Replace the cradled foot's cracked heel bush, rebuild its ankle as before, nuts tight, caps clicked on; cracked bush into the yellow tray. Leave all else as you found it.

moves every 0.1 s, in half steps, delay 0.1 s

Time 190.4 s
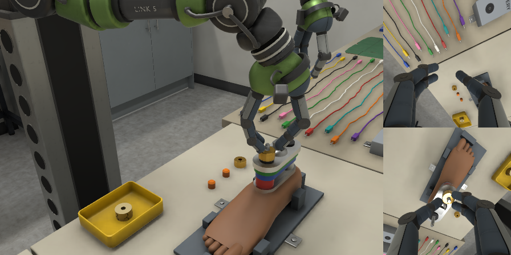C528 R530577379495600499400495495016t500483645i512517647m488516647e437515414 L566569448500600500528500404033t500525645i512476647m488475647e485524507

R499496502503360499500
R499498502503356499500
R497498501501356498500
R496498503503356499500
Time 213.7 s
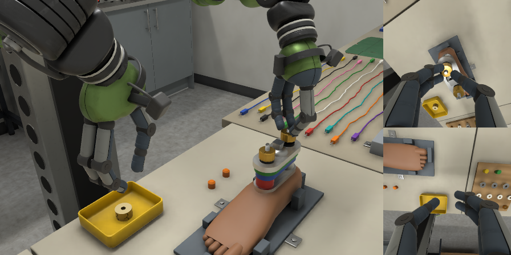C528 R475569349500600500446500416028t500477646i512522647m488523646e416520406 L541576391499600505528505404012t500516645i512486646m488486646e492516480

L498516504500544500500
L497516505500586500500i500499501
L497514505500622500500m500498501
L498514504499638502500m500497502
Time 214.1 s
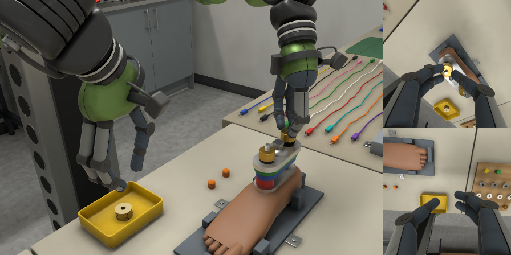C528 R475569349500600500446500416028t500477646i512522647m488523646e416519406 L541576391501600506491506401012t500516646i512487645m488488645e495514478

L498514504499644502500t500499500i500497502
L498514504499644502500m500496503
L497514505499646502500m500495503
L497514505498646504500i500496503
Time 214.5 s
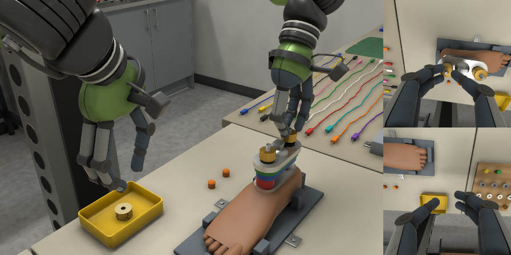C528 R475569349500600500446500416028t500477646i512522647m488523646e416519406 L541576391506600504420507440011t500516646i512487645m488488645e503508470

L496514507500646504500
L496514507500644504500m500494504
L496514507503644504500i500495503m500493504
L495514509503644504500
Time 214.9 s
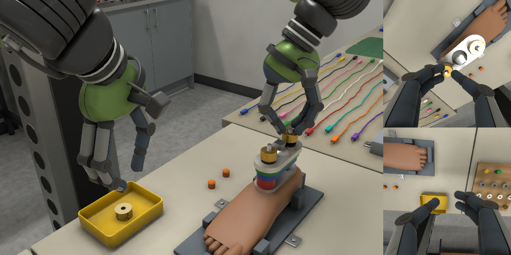C528 R475569349500600500446500416028t500477646i512522647m488523646e416519406 L541576392507600498402507518011t500516646i512487646m488488646e509497459

L495514509504646502500m500492504
L495516509503646504500t500499499i500494502
L495516509504646502500i500494503m500491503
L495514509504646502500i500493503
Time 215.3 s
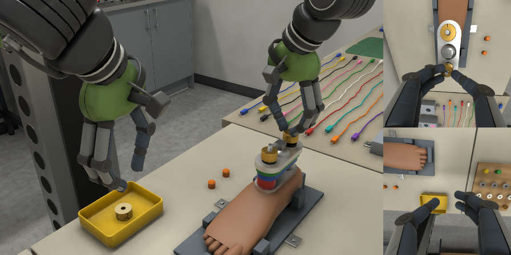C528 R475569350500600500446500416028t500477646i512522647m488523646e416519406 L542576392504600494448507585011t500516645i512488646m488489646e509487449

L495514509502646501500i500492504m500489504
L495514509502646501500
L496514507503646499500t500498500i500491504m500488504
L497516505504646497500m500488504
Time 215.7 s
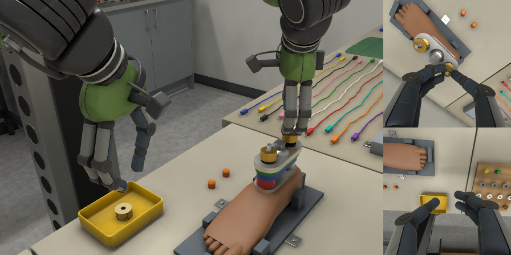C528 R475569349500600500446500416028t500477646i512522647m488523646e416520406 L542576392498600493528508596011t500516645i512488646m488488646e501496454

L500516504504644497500i500490504m500487504
L501516503502644496500i500490504m500499500
L501516503501646498500m500506497
L499516502499646497500i500489504m500508497
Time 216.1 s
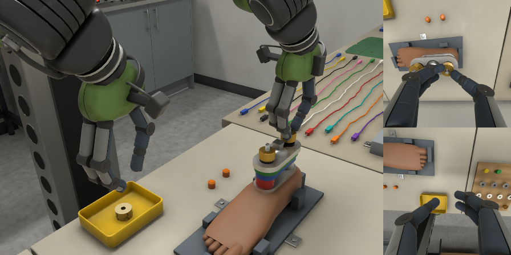C528 R475569349500600500446500416028t500477646i512522647m488523646e416519406 L542576392494600497590507543014t500514645i512487646m488480649e494507463

L498516504499646497500
L497516505499644497500t500501501
L499516506499642497500
L499514506497638496500t500504501i500489504m500499500
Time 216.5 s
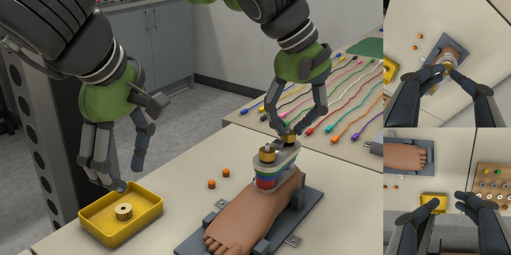C528 R475569349500600500446500416028t500477646i512522647m488523646e416519406 L541576391493600503592507462013t500515646i512485646m488485647e491513474

L499506506496604495500t500504500i500489503
L501496507496560495500t500503500
L501494507
Li500496501
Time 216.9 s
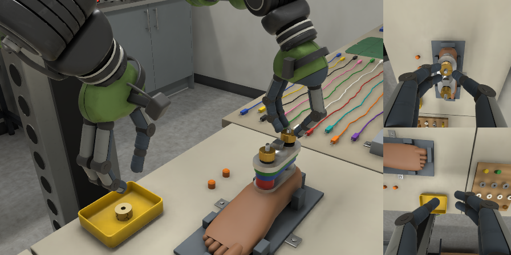C528 R475569349500600500446500416028t500477646i512522647m488523646e416520406 L541576391497600504566505425021t500518646i512476649m488484647e490516479

Li500506498
Li500508498
Li500507498
hold
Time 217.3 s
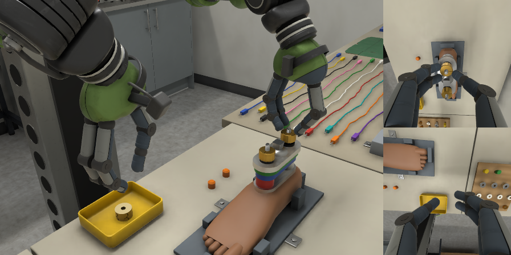C528 R475569349500600500446500416028t500477646i512522647m488523646e416520406 L541576392497600503566504425018t500518646i512482647m488484647e490516479

L501500503500484500500
L500500504500442500500
L500498504500400500500
L500498504500372500500
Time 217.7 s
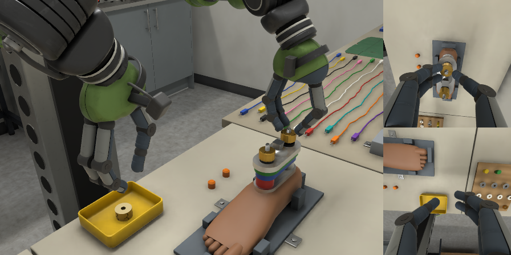C528 R475569349500600500446500416028t500477646i512522647m488523646e416520406 L541576392495600503583505445017t500518646i512483647m488484647e490516478

L501496503501362498500
L501498503501358498500
L501498503501356498500
L500498504501356498500
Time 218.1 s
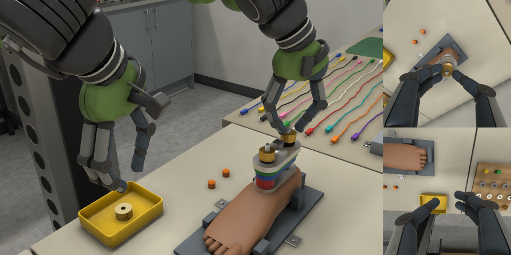C528 R475569349500600500446500416028t500477646i512522647m488523646e416520406 L541576392495600499597506522017t500518646i512483647m488484647e492510468

L498496504501356498500
L497496505501356498500
L497496505501356498500
L499498506502358501500
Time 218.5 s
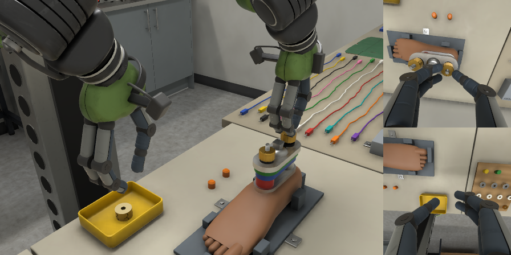C528 R475569349500600500446500416028t500477646i512522647m488523646e416520406 L541576392498600495548505587017t500518646i512483647m488484647e498500456

L499498506502358501500
L497496505502358501500
L497496505500356500500
L497496505500356500500
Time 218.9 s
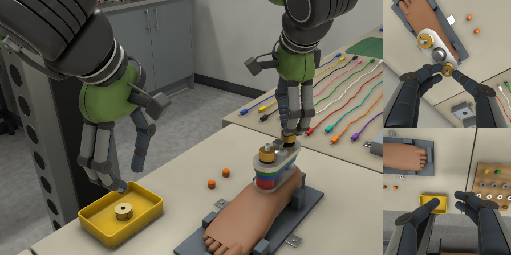C528 R475569349500600500446500416028t500477646i512522647m488523646e416520406 L541576392502600495468505595017t500518646i512483647m488484647e506490450

L497498505499356502500
L498496504499356502500
L498498504499356502500
L496498503499358502500
